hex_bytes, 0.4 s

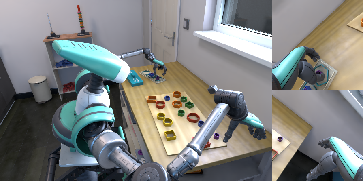R 359 502 505, 0 100 0, 97 0 25, 96, tips 15 -12 123, 21 106 124, 4 106 125, -13 107 122, -28 104 102. L 158 630 1348, 1 100 -4, -100 0 -9, 47, tips 15 -16 124, 24 -78 125, 6 -78 125, -10 -40 66, -22 -39 60. Base. Camera 696, -2 50 87, 100 5 0

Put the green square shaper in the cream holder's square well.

800800800800800800000800800800800800800800800800800800800800800800C496DB8077FA7E46877D5800800800800800800800800800800800800800800800800800800
